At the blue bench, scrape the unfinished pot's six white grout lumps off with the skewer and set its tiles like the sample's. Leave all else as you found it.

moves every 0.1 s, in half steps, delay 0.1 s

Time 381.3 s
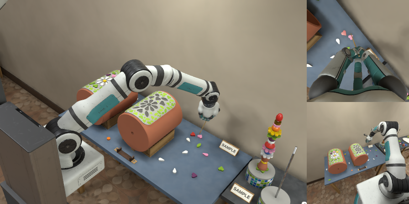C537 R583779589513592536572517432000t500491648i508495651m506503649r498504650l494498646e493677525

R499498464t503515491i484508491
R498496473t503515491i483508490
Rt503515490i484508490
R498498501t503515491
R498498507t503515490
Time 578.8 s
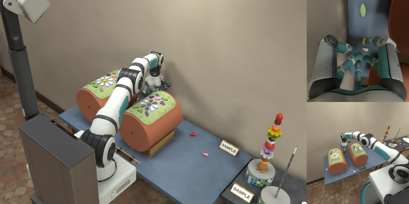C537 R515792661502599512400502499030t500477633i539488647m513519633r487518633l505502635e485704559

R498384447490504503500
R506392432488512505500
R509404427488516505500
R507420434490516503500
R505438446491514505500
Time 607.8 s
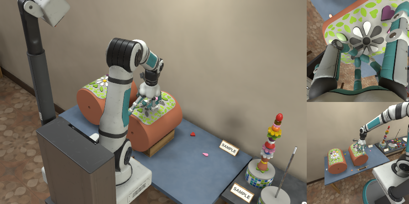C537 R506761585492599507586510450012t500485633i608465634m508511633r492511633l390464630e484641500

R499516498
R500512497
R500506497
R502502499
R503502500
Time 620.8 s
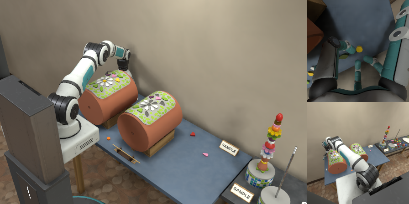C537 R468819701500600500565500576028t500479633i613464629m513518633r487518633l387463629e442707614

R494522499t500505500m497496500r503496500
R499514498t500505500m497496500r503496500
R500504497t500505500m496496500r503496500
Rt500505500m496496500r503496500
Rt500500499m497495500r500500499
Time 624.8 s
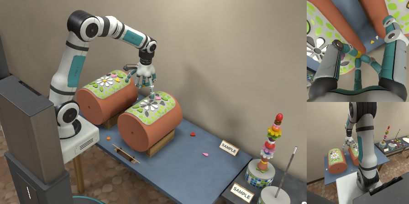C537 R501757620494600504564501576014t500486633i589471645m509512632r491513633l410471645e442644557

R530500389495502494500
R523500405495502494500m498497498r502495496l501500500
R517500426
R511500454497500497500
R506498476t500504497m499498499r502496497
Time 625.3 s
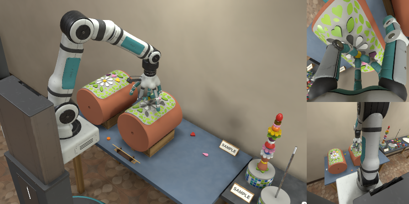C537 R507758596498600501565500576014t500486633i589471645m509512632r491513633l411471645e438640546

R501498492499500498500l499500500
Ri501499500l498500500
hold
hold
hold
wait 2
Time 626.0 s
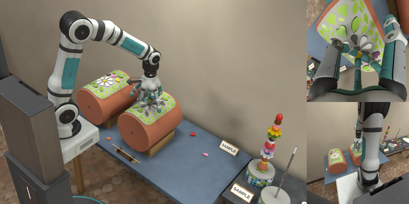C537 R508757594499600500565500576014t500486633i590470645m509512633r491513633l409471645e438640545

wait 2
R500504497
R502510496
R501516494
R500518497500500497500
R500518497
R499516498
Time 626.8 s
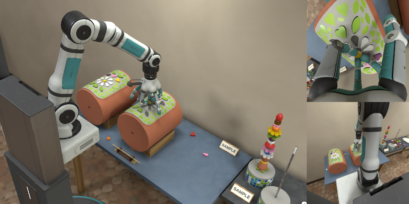C537 R508761594500600500565500576014t500486633i590470645m509512633r491513633l409471645e439640546

R500512497
R499508498
hold
R497502500t500505496m498498499
R500502500t500506495l501500500
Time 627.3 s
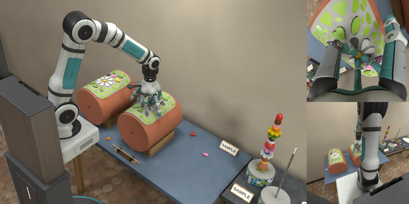C537 R508764594501600500565500576014t500486633i590470645m509512632r491512632l409471645e440641547

R502502499i499501500m498497498r503496497
R503502497
R502502496
R501502494
R498502494
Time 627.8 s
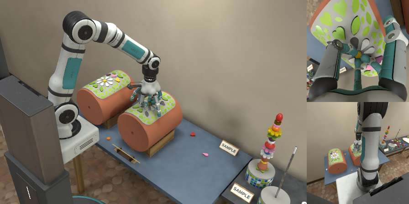C537 R508764594500600500565500576014t500486633i589471645m509512632r491512632l411471645e440641547

R497500497
R500500500
hold
Rt500505496m497498498r502496498
Rt500506496m496497498
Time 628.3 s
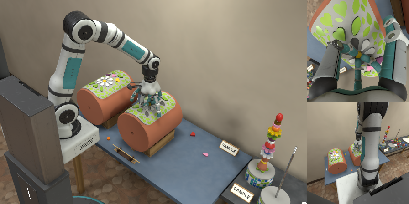C537 R508764594500600500565500576014t500486632i589471645m510512633r491513632l411471645e440641547

Rr502495497
Rt500504497m497498498r502496498
R502498499t500501499m499499499r501499499
R502496499t500499500m501500500r500501500
R502492499m501501500
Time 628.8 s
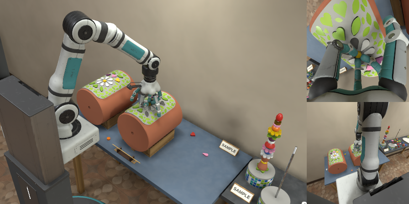C537 R508764594500600500565500576014t500486632i589471645m509512633r491513633l411471645e440641547

R500486497t500499500r499502500
Rt500498500m501502500
Rt500496500i509497495m502503500r498502500l491497495
Ri516495491m501502500l487496492
Ri516495491l487496492
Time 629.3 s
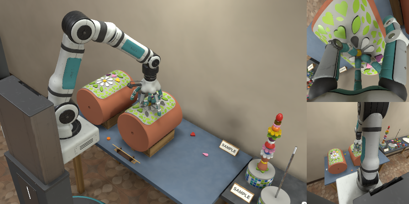C537 R508762594500600500565500576018t500484632i590471644m511514633r490514632l409471644e440640547

R499498498t500502500i517494488m498498499r501498500l483494487
R497496500501500502500t500505500m496496499r503496500
R496494498l491497493
R496498498t500505500m497496500r503496500
R499502498t500505500m497496500r503496500
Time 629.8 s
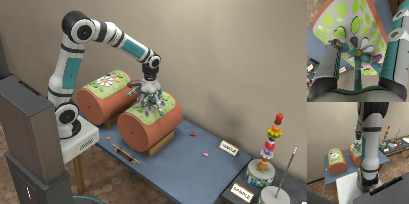C537 R508762594500600501565500576014t500486632i611464631m508512632r491512633l389464630e439640546

R499506498t500505500m497496500r503496500
R500510497t500505500m497496500r503496500
R500514497t500505500m497496500r504496499
R500512497t500505500m496495501r504495501
R497510497498500501500t500501500m496498501r504497501
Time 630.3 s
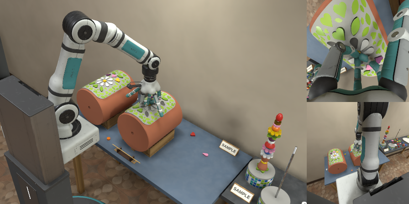C537 R508764594500600501565500576001t500493632i611464631m507506633r494507633l387463629e440641547

Rt500507494i500500499m493495494r506495494l502501502
Rt500516486i498501502m489489487r511489487l506502505
Rt500521479i495502504m486485481r513485481
R496508495t500519481m486486483r513485483l505501504
R497502497t500510488i498500501m491493489r508492489l501500501
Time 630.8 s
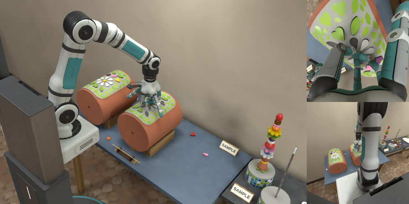C537 R508764594500600500565500576000t500496632i608465634m507503632r494505632l392465633e441641547

R497496500500498500500t500493497i504498497m501506497r499505497l497499497
R496482508500488500500t500483502i507498494m508515502r492515502l494498495
R494468521500474500500t500483503m508515502r491515502
R491464542500454497500t500485503i504499496m507513503
R488468557499438496500r496506501
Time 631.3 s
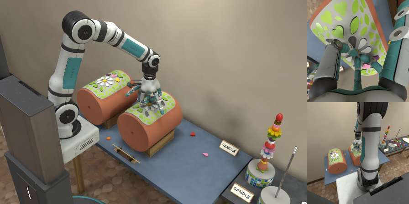C537 R507761596500600500558500582020t500482632i611464631m512513631r489515632l388463630e439641547

R484470568499428496500
R484470571497422497500
R484468571498420494500
R484470571496422493500
R482470569496422493500
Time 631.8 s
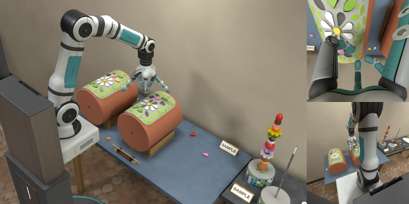C537 R503753615504600499495501600034t500475632i613464629m515520632r485520632l387463629e438641552

R482470569496422493500
R483470567495422491500
R484472568495422488500
R484474568494422487500
R484476568491424486500
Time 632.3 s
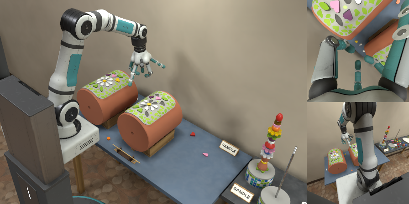C537 R499745634513599500430509571034t500475632i613463629m515520632r485520632l387463629e436642558

R482478569490424485500
R482480569489424483500
R481484571489426483500
R479490572489426483500
R478502576486426483500
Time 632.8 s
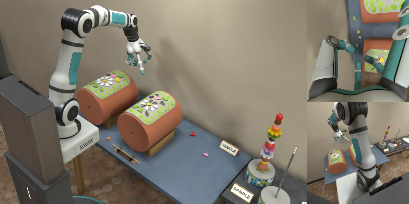C537 R494740654526597504404525507034t500475632i613463629m515520632r485520633l387463629e435645565

R477514579484430484500
R476538580483436489500
R475562576483444496500
R479584565486460502500
R481594552490474506500
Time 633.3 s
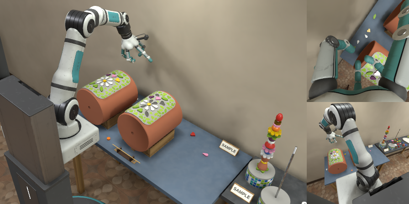C537 R488748675532594507422531445034t500475632i613463629m515520632r485520633l387463629e435653580

R482598538493486511500
R485596528496494514500
R487592519497500513500
R489586515497502513500
R489578512499504514500
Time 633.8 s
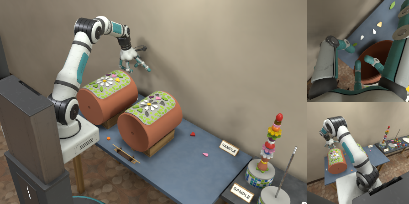C537 R483774686523597504428519434034t500475632i613463629m515520632r485520633l387463629e439669596

R489576509499506514500
R490572506500506513500
R490570503500506513500
R490568503499506511500
R490566503499506511500
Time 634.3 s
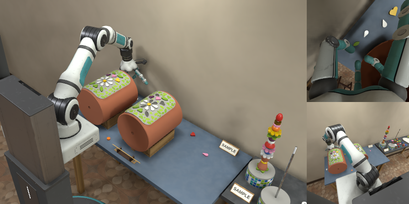C537 R480795689511599501423509437034t500475632i613463629m515520632r485520633l387463629e443682604

R490564503501506510500
R491560502502506509500
R493550501502506509500
R496536498501504507500
R497520497
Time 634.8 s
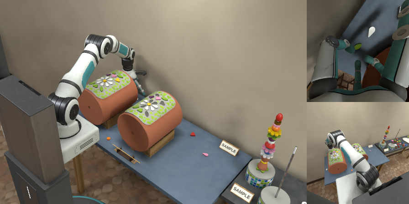C537 R477812690502600500419501442034t500475632i613463629m515520632r485520633l387463629e446694609

R497510497
R499502498501500502500
hold
hold
hold
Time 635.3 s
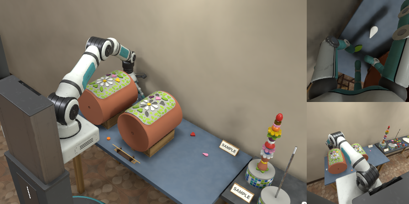C537 R477815690499600500418500442034t500475632i613463629m515520632r485520633l387463629e447697610

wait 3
R500506497t500504500m498498500r502497500
R502518499499500498500t500505500m497497500r503496500
R502526499t500505500m497497500
R502526499t500504500m497496500r503496500
R500522497t500504500m497496500r503496500
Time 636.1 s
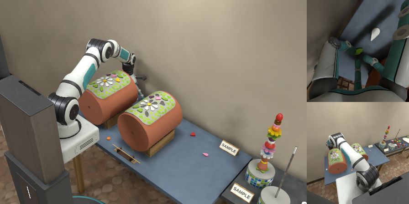C537 R477820691500600500419500442026t500480632i613463629m513518632r488517633l387463629e447700611

R500516497t500504500m497496500r503496500
Rt500504500m497496500r503496500
Rt500505500m497496500r503496500
Rt500505500m497496500r503496500
R500498497t500499500m499498500r500500499
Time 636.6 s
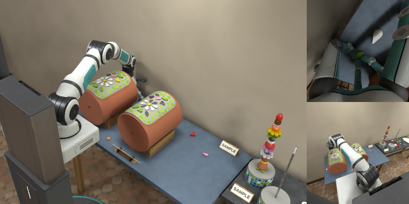C537 R477823691500600500419500442015t500485633i613463629m509513633r491513634l387463629e447703611

Rt500502498i499500501m499498498r502497497
Rt500504496i497501503m498497496r503496496l503501503
Rt500506496i494502505m497496496r503495496l506502506
Rt500506496i494502505
Ri494502505l507502506
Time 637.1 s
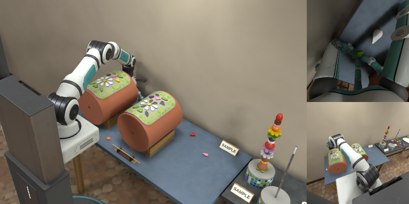C537 R477823691500600500419500442014t500485632i609465632m509512633r491512633l391464632e447703611

Ri494502505l506502505
Ri494502504l506502505
R500496497i494502504l505502504
R499490498i494502504
R497480503502498499500i493502504l503501502
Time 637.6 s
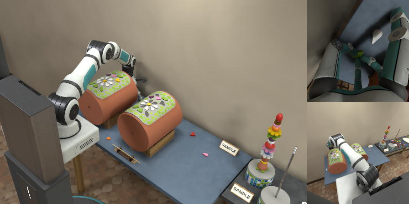C537 R477822691500600500419500442014t500485633i601467638m508513633r491512633l398467638e447702611

R491466508502496496500
R484456516502496493500i493502504m498495496
R477450522504494489500l501500501
R470444530505492488500i495502503l502501501
R469440531507490486500
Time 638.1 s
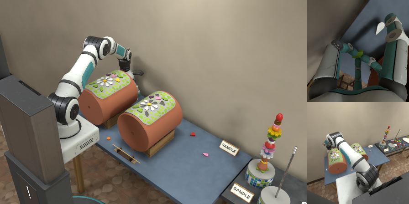C537 R473813695506600502421506439014t500485633i592470644m508512633r492512633l401468640e444697611

R466438531507490486500
R464434532508490485500l503501501
R461424535511488483500l504501502
R460412533513486481500
R461398525514484483500l505501502
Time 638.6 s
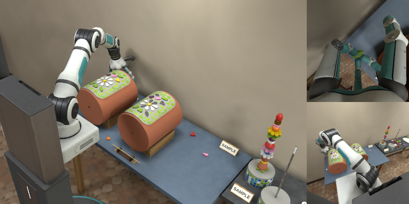C537 R464795705520597512430523432014t500485633i590471645m508512633r492512633l406469643e434687609

R468390514514484483500
R488390486510490487500
R512398456l502501501
R539420425498504501500
R558442407494512508500
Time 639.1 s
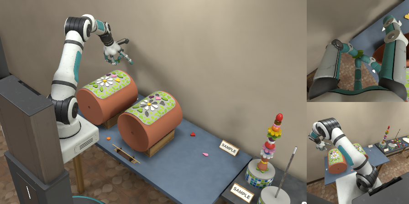C537 R461767702529593522439536429014t500485633i590471645m508512633r492512633l410471645e428668598

R567462399491516511500
R570472397488518510500
R570480394486518509500
R569482393486518509500
R568488391486518509500
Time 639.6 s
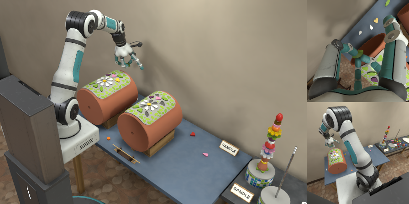C537 R479759675523597510427524436014t500485633i590471645m508512633r492512633l411471645e434655583

R569492390488518507500
R571496391488516505500
R568496391488516505500
R566498392488516505500
R569498393488516502500
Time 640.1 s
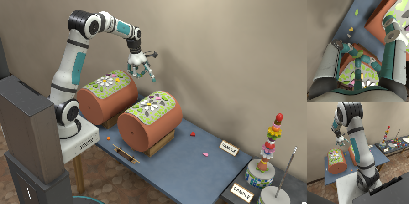C537 R497758646518598497416513447014t500485633i590471645m508512633r492512633l411471645e440649571

R569500395490514501500
R564500399492512499500
R555498413493510498500
R543498433493508498500
R525498458496506498500
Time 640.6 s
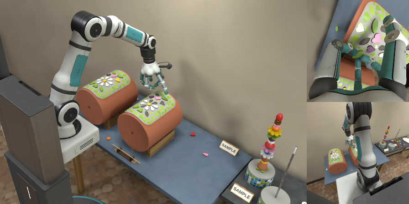C537 R514758620516598487411509456014t500485633i590471645m508512633r492512633l411471645e445647563

R512498480i499500500m498494496r502495497
R504498492
hold
R500498497
hold
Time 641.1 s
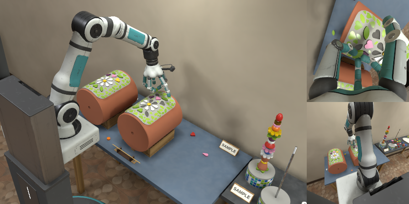C537 R517758617517598486410509457014t500485633i589471645m509512633r492512633l411471645e446646561

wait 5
R502504496
R502510496500498500500
R503516495
R503520495
R505520493
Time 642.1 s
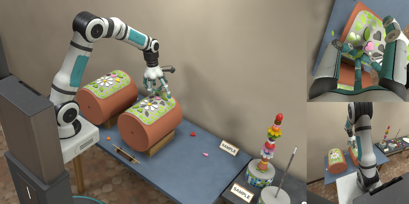C537 R517761616517598486410509457014t500485633i589471645m509512633r492512633l411471645e446647562

R503518495m499494496r501494497
R502512496
R502508496
hold
R501502494
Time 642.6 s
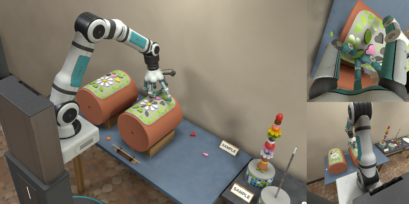C537 R518764616517598486410509457014t500485633i589471645m509512632r491512633l411471645e448648563

R499502496
R497502497498500501500
R497502500
R498502501t500506495m498496497r502495497
R500502500
R503500497
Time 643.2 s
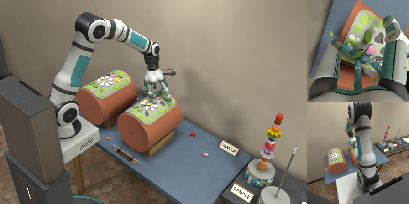C537 R518765616516598485410508457014t500485633i589471645m510511632r491512633l411471645e448648563

hold
R500500497
hold
hold
Rt500503498m498498499r501497499
R499498498t500500501m500499500r500499500
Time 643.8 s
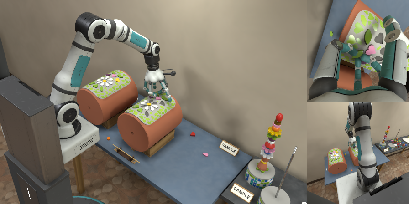C537 R518765615516598485410508457014t500485633i589471645m510511632r491512633l411471645e448648563

Rt500499500m500501500r500501500
Rm501501500r499501500
Rt500498500r499502500
Rt500498500i502499499m501502500r498502500l498499499
Rt500497500i511496494m501503500r498503500l488496493
Ri513496492r498502499l487496492
Ri516495490l487496492
Ri512496492l489496492
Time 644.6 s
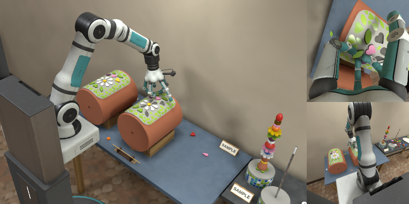C537 R518765616516598485410508457021t500481633i598468640m511515632r489515633l401468639e448648563

R500496497l491497494
R499490498i507498495l493498494
R497488500i505498496l494498495
hold
R500496497i502500498
